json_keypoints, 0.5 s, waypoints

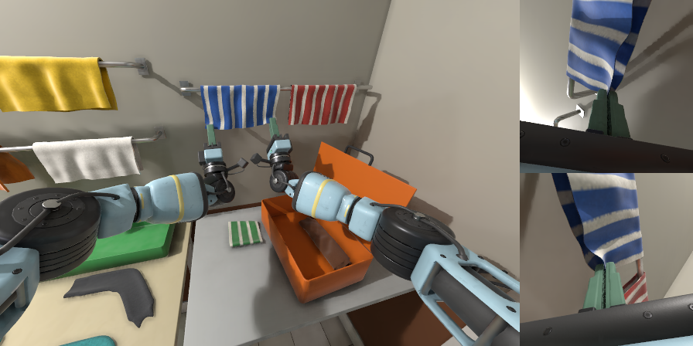R 794 -97 1217, 69 11 71, -70 -12 70, 2. L 760 104 1206, 70 13 71, 70 13 -71, 2. Base. Head -5 29. Camera 200 -7 1349, 87 -7 -48, -8 -100 0
{"right": {"points": [710.3, -110.0, 1131.6, 801.2, -96.2, 1209.5, 785.8, -98.7, 1224.9]}, "left": {"points": [676.8, 88.7, 1121.4, 767.8, 105.8, 1198.5, 752.6, 103.0, 1214.0]}, "base": [0.0, 0.0, 0.000], "head": [-0.080, 0.500]}

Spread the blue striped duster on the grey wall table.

{"right": {"points": [688.0, -114.7, 1130.1, 785.1, -99.9, 1200.0, 771.4, -102.2, 1216.1]}, "left": {"points": [651.8, 84.6, 1124.5, 748.5, 102.3, 1194.1, 735.8, 100.0, 1209.4]}, "base": [-0.3, 0.0, 0.000]}
